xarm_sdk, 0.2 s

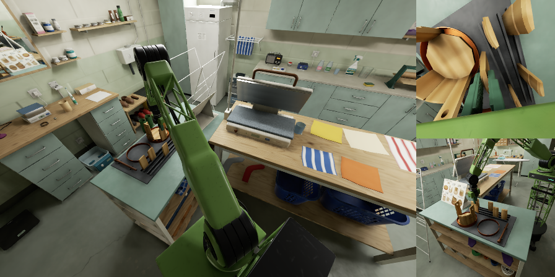R 945 -184 154, 0 0 -100, -98 -21 0, 12. Base. Camera 2 141 952, 54 -47 -69, -66 -75 0
arm.set_servo_cartesian([945.2, -183.8, 154.1, 179.8, 0.0, -78.0])
arm.set_gripper_position(99)
base.move(0.0, 0.0, 0.0)

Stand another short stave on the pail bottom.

arm.set_servo_cartesian([1010.0, -188.5, 159.1, 179.8, 0.0, -93.0])
arm.set_gripper_position(66)
base.move(-0.1, 0.2, 0.0)
